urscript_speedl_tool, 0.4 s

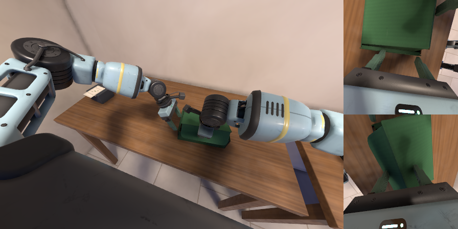R 142 428 301, 9 93 35, 29 -36 88, 67. L 28 460 369, 45 89 -13, -30 1 -95, 80. Base. Head 20 48. Camera 544, 0 74 67, 100 0 0

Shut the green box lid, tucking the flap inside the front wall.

speedl(in_tool([0.000, -0.049, 0.015, 0.55, 0.00, -0.01]), a=5) # right
rq_move(126) # right
speedl(in_tool([0.000, 0.000, 0.000, 0.00, 0.00, 0.00]), a=5) # left
rq_move(69) # left
set_base([0.000, 0.000, 0.000])
set_head([0.00, 0.00])
